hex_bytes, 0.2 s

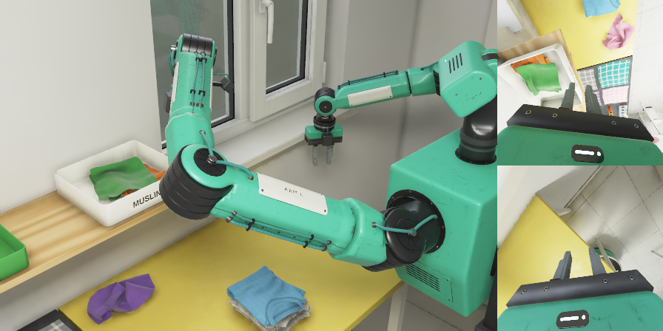R 234 964 1739, 0 100 0, 98 0 21, 34. L -157 624 1203, -22 97 -8, 32 -1 -95, 20. Base. Camera 1907, 0 49 87, 100 0 0

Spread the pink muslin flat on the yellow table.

800800800800800800B0681E8CE8057DA85B727D08800800800
